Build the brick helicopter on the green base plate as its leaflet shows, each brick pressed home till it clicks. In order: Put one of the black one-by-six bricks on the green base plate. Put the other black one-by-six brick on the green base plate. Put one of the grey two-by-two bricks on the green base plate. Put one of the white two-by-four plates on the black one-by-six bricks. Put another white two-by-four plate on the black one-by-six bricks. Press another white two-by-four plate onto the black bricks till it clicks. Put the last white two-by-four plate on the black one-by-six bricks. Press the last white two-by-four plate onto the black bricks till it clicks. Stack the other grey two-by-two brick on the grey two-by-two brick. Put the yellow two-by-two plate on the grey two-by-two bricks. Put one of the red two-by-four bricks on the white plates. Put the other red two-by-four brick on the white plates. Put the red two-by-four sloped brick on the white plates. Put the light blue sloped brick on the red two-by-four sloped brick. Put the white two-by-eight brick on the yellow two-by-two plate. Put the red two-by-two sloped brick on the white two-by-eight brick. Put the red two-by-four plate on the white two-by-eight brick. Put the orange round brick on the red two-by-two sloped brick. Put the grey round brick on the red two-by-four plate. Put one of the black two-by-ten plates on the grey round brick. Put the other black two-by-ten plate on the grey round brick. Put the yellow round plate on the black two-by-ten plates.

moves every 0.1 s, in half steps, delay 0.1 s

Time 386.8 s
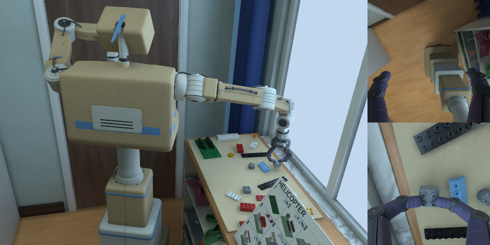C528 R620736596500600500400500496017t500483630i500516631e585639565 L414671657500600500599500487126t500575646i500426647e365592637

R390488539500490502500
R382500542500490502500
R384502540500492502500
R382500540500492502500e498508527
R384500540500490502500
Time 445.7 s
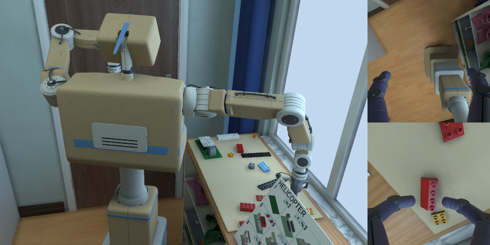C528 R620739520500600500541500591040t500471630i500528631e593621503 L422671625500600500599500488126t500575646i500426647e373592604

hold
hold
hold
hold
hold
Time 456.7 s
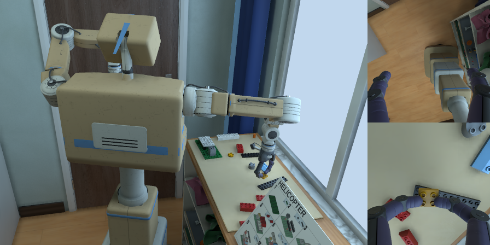C528 R595734566500600501571499570017t500482630i500516631e595631522 L422671625500600500599500488126t500575646i500426647e373592604

R412492593498450500500
R408492596498448500500
R410492595500450500500e465520612
R414492593500450500500e456512610
R414492593500450500500
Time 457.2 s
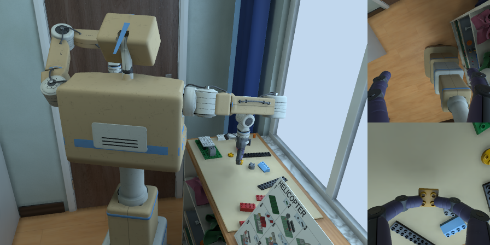C528 R572733592500600500531500595017t500482630i500516631e590638548 L422671625500600500599500488126t500575646i500426647e373592604

R413492591500452500500
R421492581502456500500
R431492570502460500500
R445494557502468500500
R455494547502476500500
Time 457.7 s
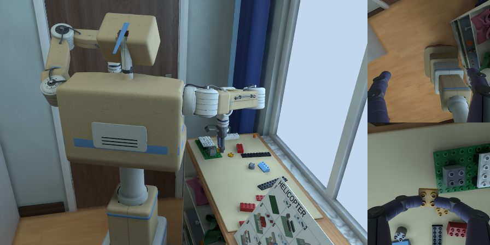C528 R551731615500600500489500599017t500482630i500516631e575640572 L422671625500600500599500488126t500575646i500426647e373591604

R468494532502484498500
R479496517500488500500
R489500506500494500500
R496504501
R500504498
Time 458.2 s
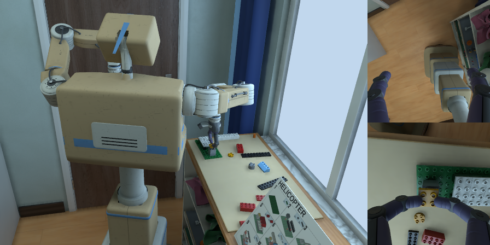C528 R543731623500600500474500597017t500482630i500516631e566641580 L422671625500600500599500488126t500575646i500426647e373591604

hold
hold
R497498497
hold
hold
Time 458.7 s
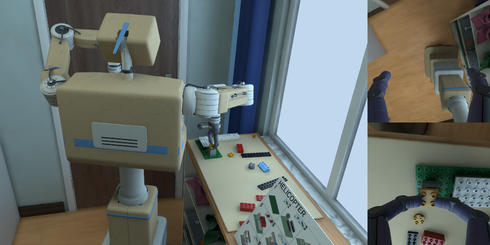C528 R543732623500600500474500597017t500482630i500516631e566641580 L422671625500600500599500488126t500575646i500426647e373591604

R498498500
R499498504
R498500502
Ri500485492
R500500498
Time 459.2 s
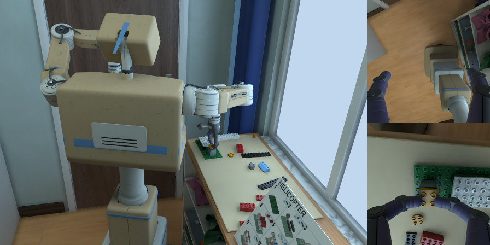C528 R543733624500600500474500597017t500482630i500516631e565641581 L422671625500600500599500488126t500575646i500426647e373591604

R500500498
R497502497
R497502497
hold
hold
R497502497
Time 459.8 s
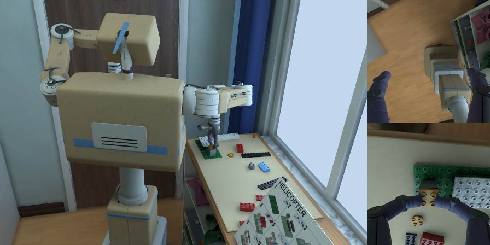C528 R543734624500600500474500597017t500482630i500516631e565642581 L422671625500600500599500488126t500575646i500426647e373591604

R497506497
R497510497
R497512497498498500500
R497514497
R497514497
R499514496
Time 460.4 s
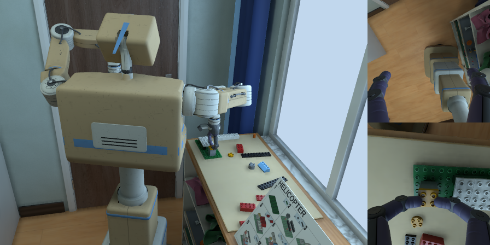C528 R543735624500600500474500597017t500482630i500516630e564642581 L422671625500600500599500488126t500575646i500426647e374591604

R499514496500500500500
hold
hold
R499504496t500506498i500492497
R499496496t500501500i500499500
R499494496t500498500i500502500
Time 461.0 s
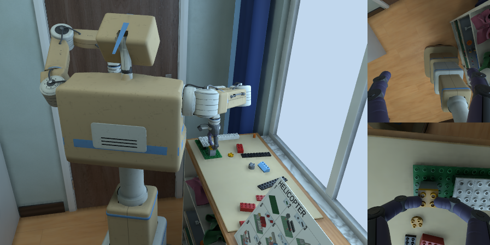C528 R543735624500600499474501597017t500481629i500515630e564643581 L422671625500600500599500488126t500575646i500426647e374592604

Rt500497500
R497494495
R497490495t500499500i500503500
R499478496i500503501e499482506
R503464497500494500500e503468505
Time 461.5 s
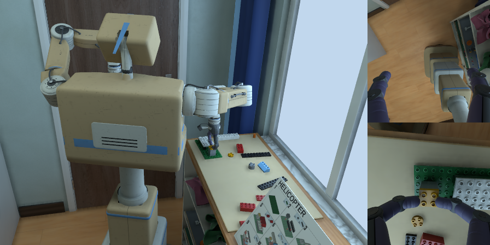C528 R543734623500600500474500597023t500479629i500518630e565642581 L422671625500600500599500488126t500575646i500426647e373591604

R524462497500468500500t500500501e512460497
R548472496500440500500e517466492
R567494496500422500500i500501500
R573514496500414498500
R575524498500410500500
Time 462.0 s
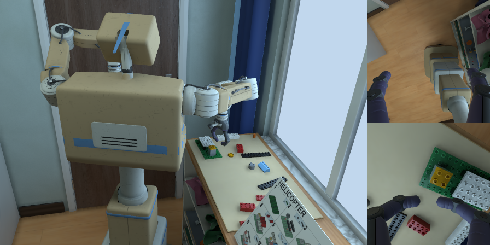C528 R554729623500600500435500576025t500479630i500520630e569634579 L422671625500600500599500488126t500575646i500426647e373591604

R575524498500408500500
R569522495502414500500
R563520497502420498500
R553516497502434498500
R540510497500448498500
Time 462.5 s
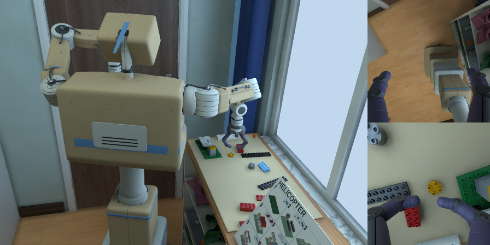C528 R573736624500600500400500508025t500479630i500520630e571635577 L422671625500600500599500488126t500575646i500426647e373591604

R526506496500464500500
R516502497502476500500
R507498496
R502496498500496498500
hold
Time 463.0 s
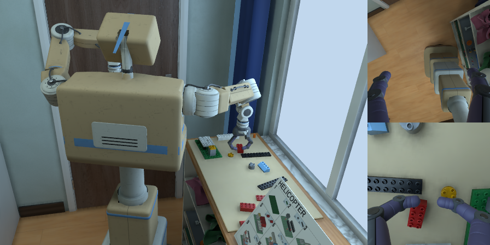C528 R579738624500600501401500484025t500479630i500520630e570636578 L422671625500600500599500488126t500575646i500426647e373591604

hold
hold
B504502497
B511506492
B519510486
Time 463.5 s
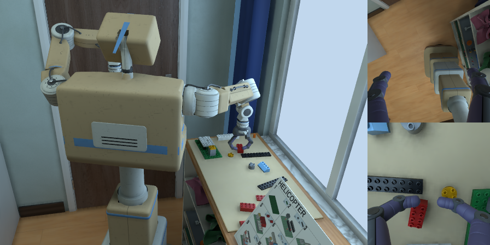C528 R579738624500600500401500484025t500479630i500520630e569636578 L423671626500600500599500487126t500575646i500426647e373591605

B526514481
R496498501 B531517478
B535519475
B537520473
B538521472
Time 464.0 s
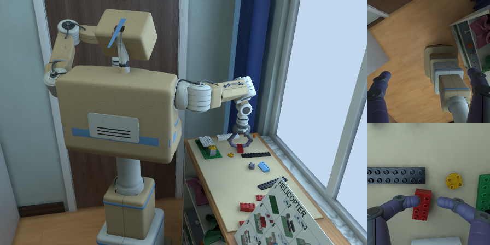C528 R580738631500600500400500491025t500479630i500520630e567637585 L424671645500600500598500479126t500575646i500426647e374591625

B537520473
B534518476
B528515480
B521512485
B513507491
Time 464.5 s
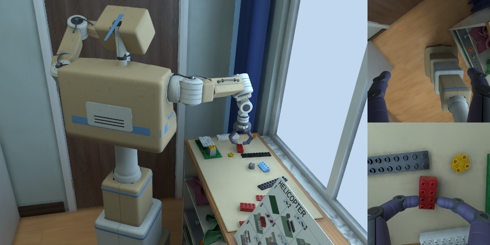C528 R582738638500600500400500500025t500479630i500520630e565636593 L428671666500600500596500471126t500575646i500426647e376591652

hold
hold
hold
R497504497
R497514499
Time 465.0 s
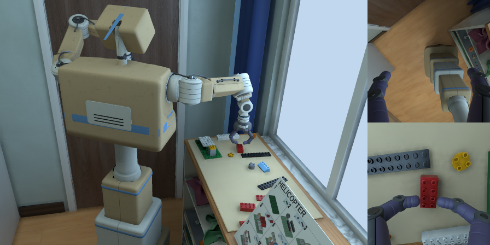C528 R582738638500600500400500501025t500479630i500520630e565637595 L429671667500600500595500470126t500575646i500426647e377591656

R497516499
R497514497
R498508496
R498504494
R497500497
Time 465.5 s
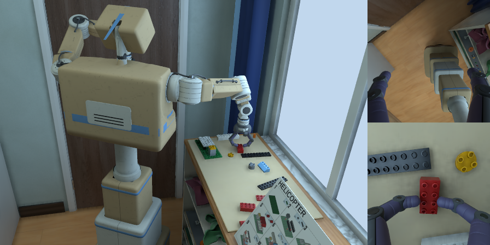C528 R583742638500600500400500501025t500479630i500520630e563640596 L428671667500600500595500470126t500575646i500426647e377591656

hold
hold
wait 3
Rt500505500i500495500
hold
Rt500505500i500495500
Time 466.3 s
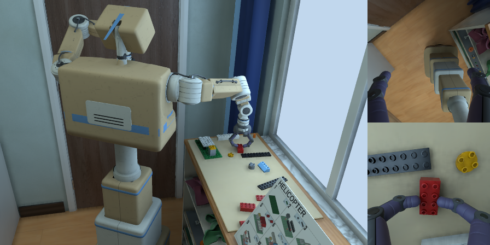C528 R583743638500600500400500501024t500480630i500520630e563640596 L428671667500600500595500470126t500575646i500426647e377591656

Rt500503500i500495500
Rt500500499i500497499
Rt500503496i500491495
Rt500507494i500486491
Rt500509494i500486491
R496486495t500510495i500485492
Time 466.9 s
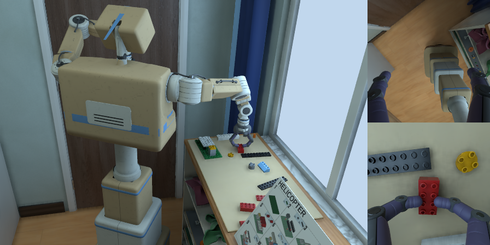C528 R583743638500600500400500501017t500482630i500516630e563640596 L429671667500600500595500470126t500575646i500426647e377591656

R494466496500498500500
R481452497500482500500
R458450498500452500500
R435456499500426500500
R422472500498410501500e499478503
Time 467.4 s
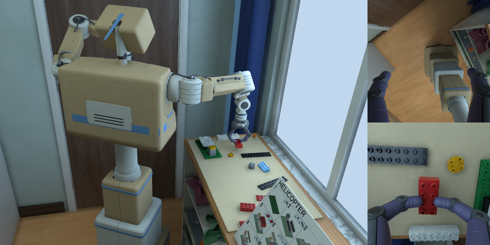C528 R577734638501600501402501478017t500482630i500516631e567633593 L429671667500600500595500470126t500575646i500426647e377591656

R418484500498404501500e492486512
R416490501499400503500e486486514
R418490500501402502500e487488521
R418490500500404500500e481490523
R423488502500410500500
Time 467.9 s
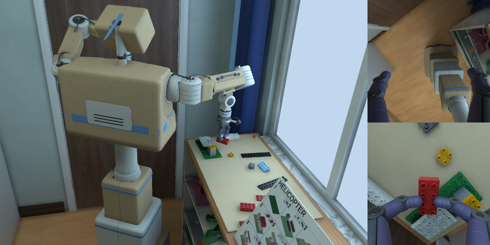C528 R556731638500600501455501410017t500482630i500516631e566627595 L428671667500600500595500470126t500575646i500426647e377591656

R433490500498418501500
R444492500500430500500e483502522
R452496500500444500500e484508520
R464502498500462500500e485506515
R479506496500478500500e489508511
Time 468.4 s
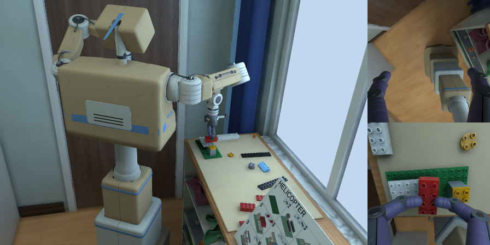C528 R541730639500600500518500402017t500482630i500516631e561626600 L428671667500600500595500470126t500575646i500426647e377591656

R490508498501490502500
R496506500
R497504499
R499502498500500500500
R499500498
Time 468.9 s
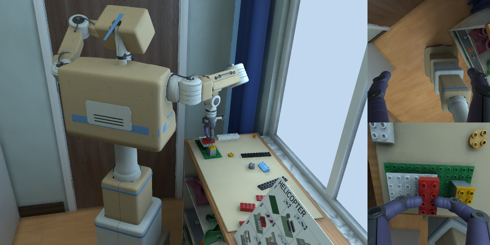C528 R539732639499600500526501403017t500482630i500516631e560628601 L428671667500600500595500470126t500575646i500426647e377591656

hold
hold
R497500497
R497502497502500499500
hold
R499500498
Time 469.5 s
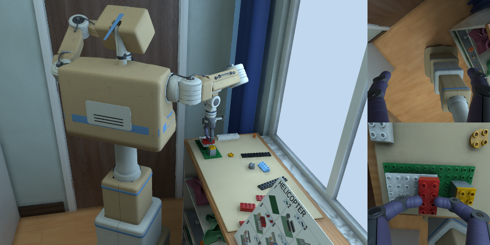C528 R539733639500600501526501403017t500482630i500516631e560628601 L428671667500600500595500470126t500575646i500426647e377591656

R499500498
R499502498
R497502499
R497502497
hold
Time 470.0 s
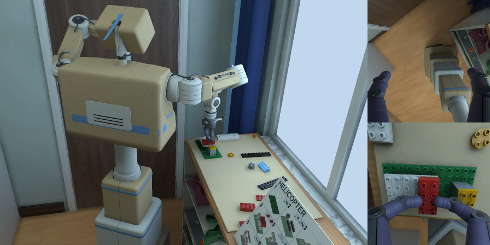C528 R539734639500600501526501403017t500482630i500516630e560629601 L428671667500600500595500470126t500575646i500426647e377591656

hold
R497506497
R497512497
R498516496
R498520496
R498526496
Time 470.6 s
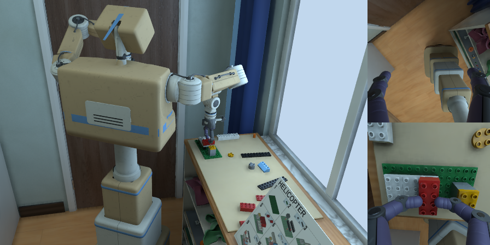C528 R539734639500600502526501403017t500482629i500516629e560629602 L428671667500600500595500470126t500575646i500426647e377591656

R498526496
hold
R498522494
hold
hold
R498508494t500505499i500491498
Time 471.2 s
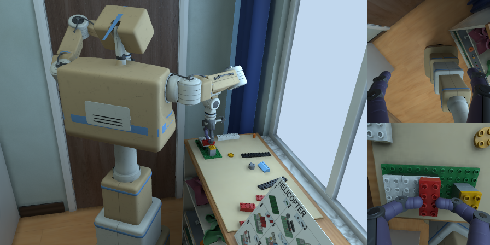C528 R539736639500600501526501403018t500483627i500518627e559630602 L428671667500600500595500470126t500575646i500426647e377592656

R498496494t500500501i500499500
R498494494t500500499
Ri500500499
Rt500500499
R498492496
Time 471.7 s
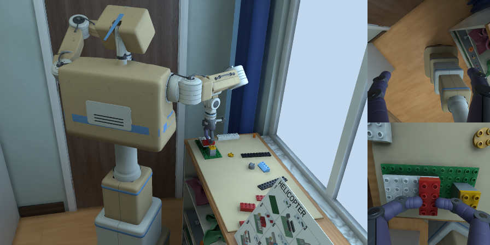C528 R539735639500600501526501403018t500482627i500517628e560630602 L428671668500600500595500470126t500575646i500426647e377591656

R499482498
R497470499
R497460499t500499501i500501501
R498458496t500492502i500507502
R499468498t500484505i500519510
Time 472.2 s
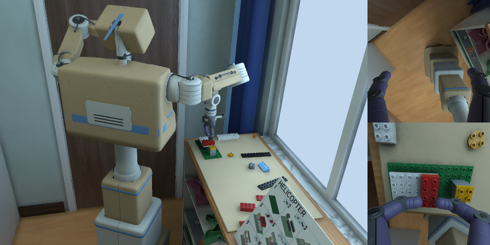C528 R539728639500600501526501403022t500481628i500518628e561625600 L428671667500600500595500470126t500575646i500426647e377591656

R498478496t500481513i500527518
R503488481500508500500t500479516
R509494459500518500500i500513509
R521498431500532500500
R530498407498546501500
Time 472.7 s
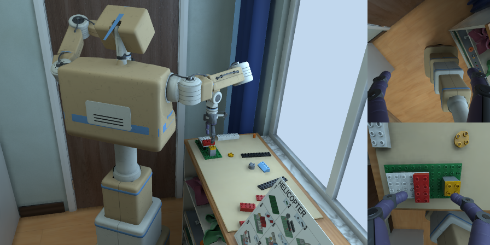C528 R541725633500600502517502401074t500455645i500546646e564624597 L428671668500600500595500470126t500575646i500426647e377591656

R541498390498556501500
R547498385498558501500t500499500
R549498384500560500500t500499500
R550498386498558501500
R551498388498556501500
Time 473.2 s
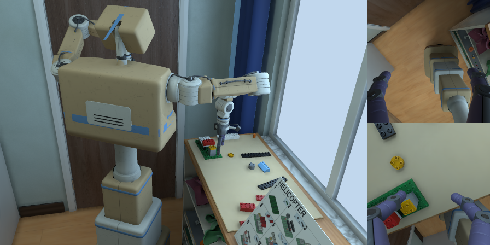C528 R553725605500600502466502406076t500454646i500546647e578625571 L429671667500600500595500470126t500575646i500426647e377591656

R551498388497554499500
R547496385497552499500
R543496385498550501500
R538498384500548500500
R531498383499546498500
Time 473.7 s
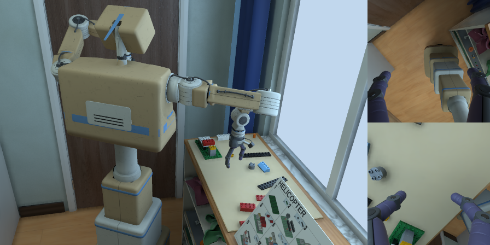C528 R567725572500600501424500436076t500453646i500546647e577630526 L428671667500600500595500470126t500575646i500426647e377592656

R523498378497548499500e443494379
R512498378497550499500e436484399
R507498378497552499500
R501498383499550498500
R500496396500546500500
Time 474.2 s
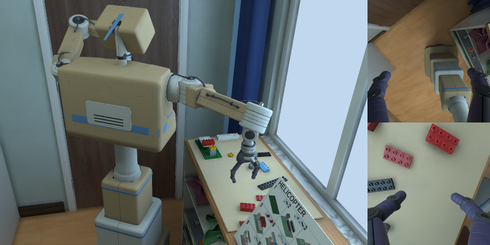C528 R572725543500600500404500472076t500453646i500546647e563628501 L428671667500600500595500470126t500575646i500426647e377592656

R503496408500542500500e434492445
R506498426500536500500e450496464
R507498443500528500500e464498476
R505498461497518499500
R503500475499512498500
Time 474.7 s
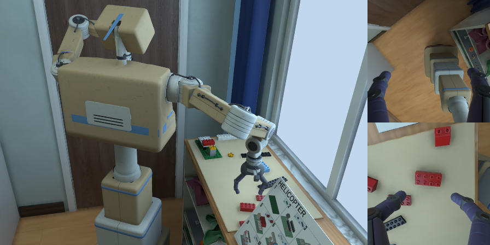C528 R574725523500600501400500505076t500453646i500546647e547626488 L428671667500600500595500470126t500575646i500426647e377592656

R501510487
R500522494500502500500
R497532499
R498534501
R497526499
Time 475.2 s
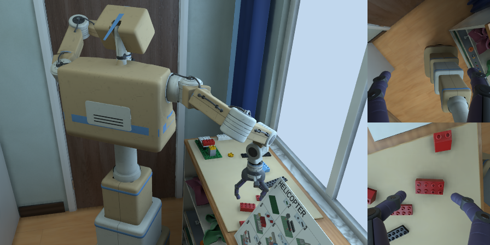C528 R574731521500600500400500509076t500453646i500546647e546628487 L428671667500600500595500470126t500575646i500426647e377591656

R497516499
hold
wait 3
R497498499
R498498501
hold
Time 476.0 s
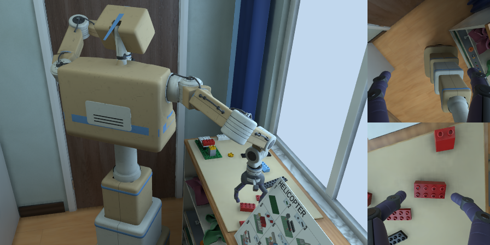C528 R574735521500600500400500509076t500453646i500546647e547631488 L428671667500600500595500470126t500575646i500426647e377591656

hold
hold
R496512500
R496526500e501522502
R496532500e502530506
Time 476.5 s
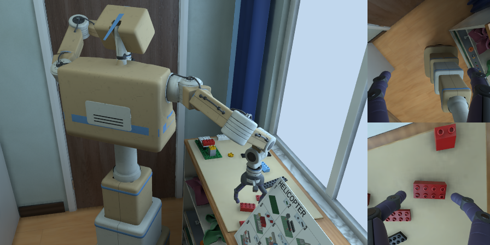C528 R574737521500600500400500509076t500453646i500546647e548632488 L428671667500600500595500470126t500575646i500426647e377591656

R496530500
R496520500
R496512500
hold
hold
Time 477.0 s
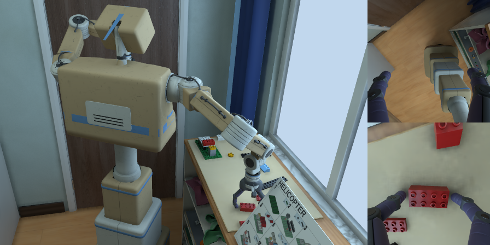C528 R574743521500600500400500509076t500453646i500546646e548637489 L428671667500600500595500470126t500575646i500426647e377591656

hold
Rt500504497i500495496
Rt500505497
Rt500506495i500494494
Rt500506493i500495493
Rt500505493i500495493
Rt500503496i500498498
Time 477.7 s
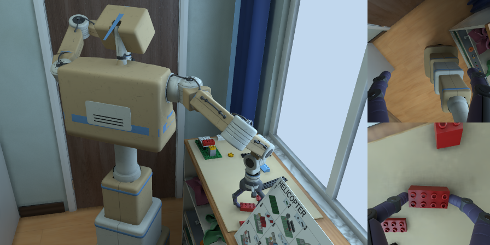C528 R574743522500600500400500509061t500461639i500539639e548637489 L428671667500600500595500470126t500575646i500426647e377591656

Rt500509502i500486500
Rt500519500i500471495
R497494499t500527495i500460486
R496480502t500528491
R495464509500498500500t500529487i500464483
